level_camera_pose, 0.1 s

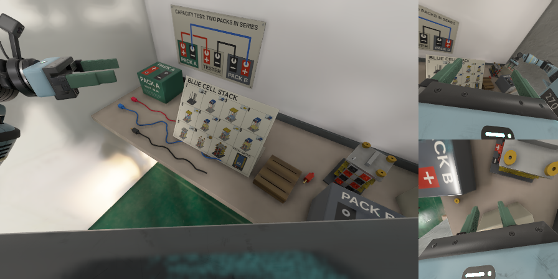R 604 451 192, -19 98 2, 43 6 90, 42. L -208 181 353, 93 7 35, 36 -23 -90, 110. Base. Camera 635, 0 76 66, 100 0 0
R651613298481598502543506590042 L448545338593507535536477410110 B500500500

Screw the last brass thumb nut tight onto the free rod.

R647617287475597501533507594042
